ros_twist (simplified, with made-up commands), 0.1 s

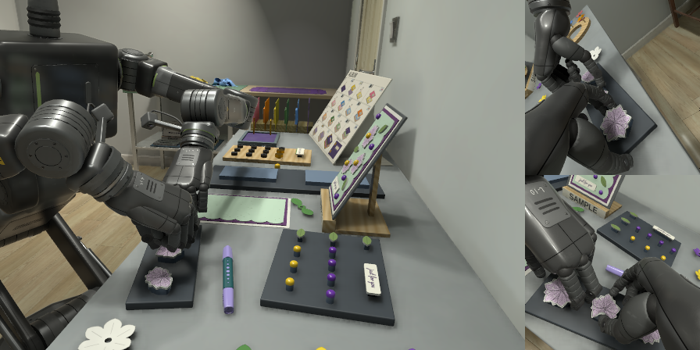R 571 -148 42, -21 27 -94, 79 61 0, 17, tips 15 25 124, 14 71 125, 7 43 70, -10 41 62, -21 40 56. L 522 -77 24, 3 -5 -100, -42 91 -6, 66, tips 15 -6 125, 24 -87 125, 6 -87 125, -10 -40 66, -22 -39 59. Base. Camera 956 -507 325, -50 80 -32, 84 54 3

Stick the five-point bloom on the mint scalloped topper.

right_twist: {linear: {x: 0.000, y: 0.000, z: 0.000}, angular: {x: 0.00, y: 0.00, z: 0.00}}
right_gripper: {position: 0.000}
right_thumb: {thumb_x: 0.012, thumb_y: 0.108, thumb_z: -0.034}
right_index: {index_x: 0.017, index_y: -0.110, index_z: -0.034}
right_middle: {middle_x: 0.000, middle_y: 0.000, middle_z: 0.000}
right_ring: {ring_x: 0.000, ring_y: 0.000, ring_z: 0.000}
right_little: {little_x: 0.000, little_y: 0.000, little_z: 0.000}
left_twist: {linear: {x: 0.000, y: 0.000, z: 0.000}, angular: {x: 0.00, y: 0.00, z: 0.00}}
left_gripper: {position: 0.069}
left_thumb: {thumb_x: 0.000, thumb_y: 0.000, thumb_z: 0.000}
left_index: {index_x: 0.000, index_y: 0.000, index_z: 0.000}
left_middle: {middle_x: 0.000, middle_y: 0.000, middle_z: 0.000}
left_ring: {ring_x: 0.000, ring_y: 0.000, ring_z: 0.000}
left_little: {little_x: 0.000, little_y: 0.000, little_z: 0.000}
cmd_vel: {linear: {x: 0.000, y: 0.000}, angular: {z: 0.00}}
